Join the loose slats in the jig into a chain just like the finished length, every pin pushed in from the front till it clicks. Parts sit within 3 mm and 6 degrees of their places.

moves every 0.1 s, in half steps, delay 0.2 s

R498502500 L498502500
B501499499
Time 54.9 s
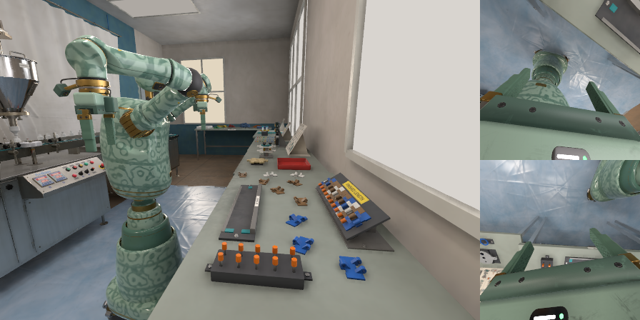C512 R411518392500600500484500599110e457472447 L454517535500600500517500402110e442467606

B503498498
R500502500 B506495496
L502502500 B509492494
B512490492
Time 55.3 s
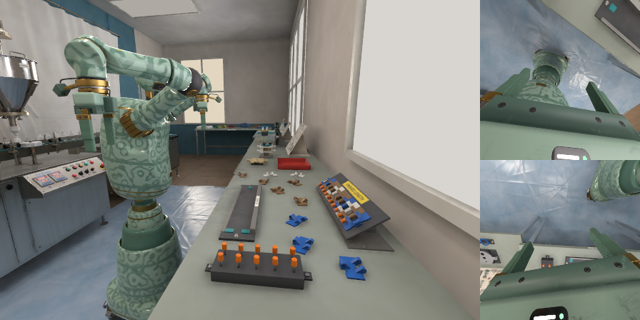C512 R411518391500600499485500599110e458472447 L454517534500600500517500401110e443467605

B514488490
B517485488
B520483487
B522481485
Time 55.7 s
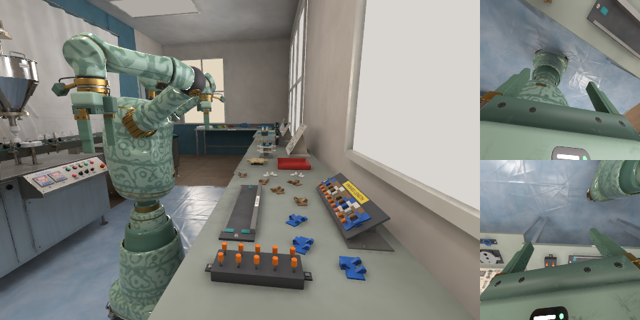C512 R413518387500600499487501599110e461472442 L460517528500600500514500401110e450467601

B524480484
B525478483
B527477482
B528476481
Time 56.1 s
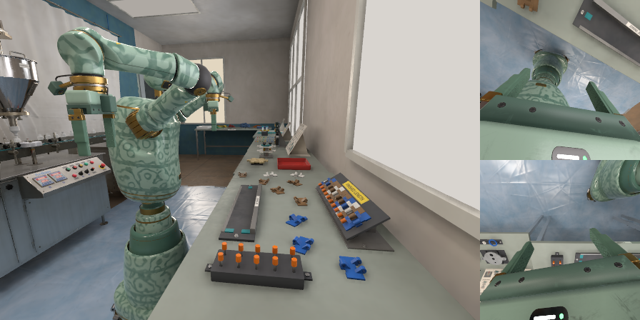C512 R417518378500600500492500600110e467472432 L470517518500600500510500401110e462467591

B529475480
B529474479
B530474479
B530474479
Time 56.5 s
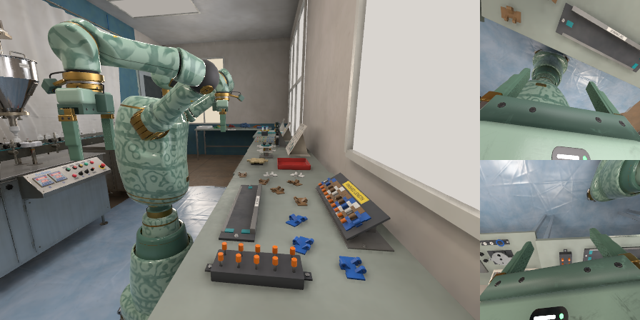C512 R422518367500600500497500600110e474472418 L483517504500600500504500400110e478467577

B530475480
B529475481
B528476481
B526477482
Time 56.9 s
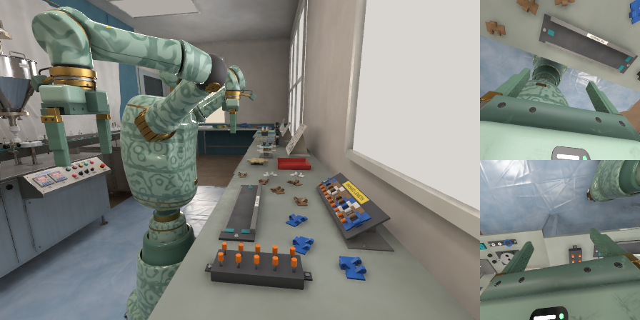C512 R425518355500600500503500600110e481472403 L495517488500600500498500400110e495467561

B525478482
B524479484
B522482485
B519484487
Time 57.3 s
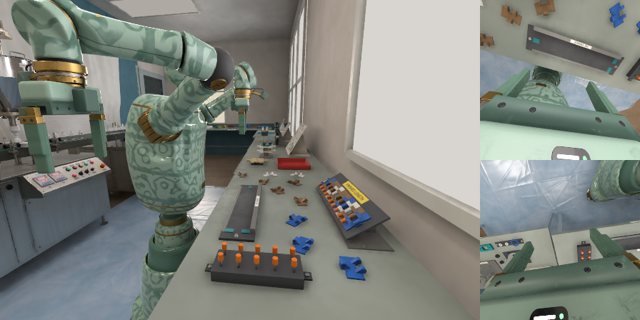C512 R428518345500600500509500600110e486472389 L504517473500600500493500400110e508467546

B516486488
B514487490
B512490492
B509493495
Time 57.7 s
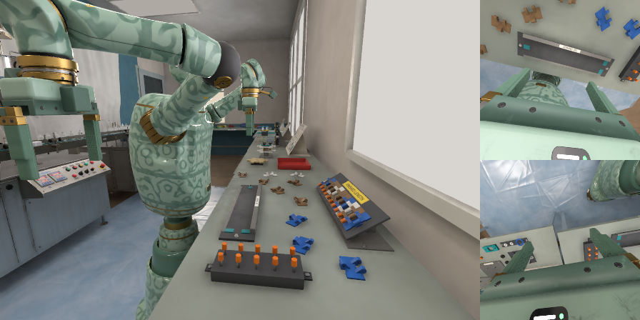C512 R429518337500600500512500599110e489472379 L510517463500600500489500401110e518467535

B506495496
hold
hold
hold
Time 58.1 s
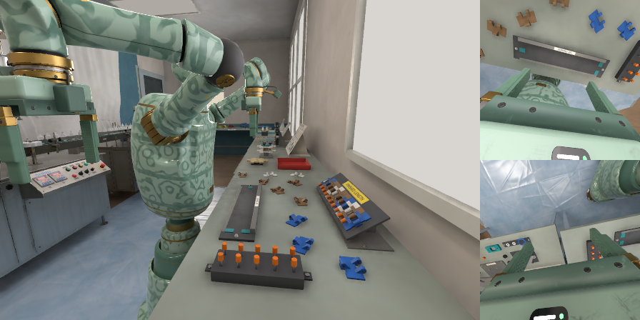C512 R430518334499600500514500599110e491472374 L513517458500600500488500401110e522467530

hold
hold
hold
hold
hold
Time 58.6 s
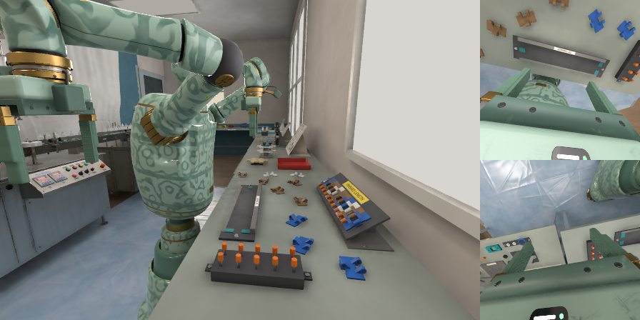C512 R430518334500600500514500599110e491472373 L513517458500600500488500401110e523467529

R498498500 L498498500
R498488500e496488501 L498486500e490478502
R496472501e494474503 L496468501e482456503
R496456503500500498500e493462505 L496454503500500498500e478442503
R496448503e491454507 L496448503e478440503
